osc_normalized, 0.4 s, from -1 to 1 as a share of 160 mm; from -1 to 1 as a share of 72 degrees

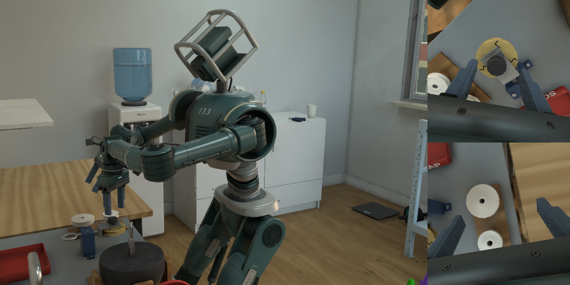R 440 -228 164, 54 1 -84, 2 -100 0, 104. L 409 -17 143, 1 1 -100, 76 65 1, 59. Base. Camera 707 1333 679, -43 -88 -23, -90 44 1

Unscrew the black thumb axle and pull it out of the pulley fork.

[0.000, 0.000, 0.000, 0.000, 0.000, 0.000, -0.89, 0.027, -0.048, -0.189, 0.000, 0.000, 0.000, 0.16, 0.000, 0.000, 0.000]
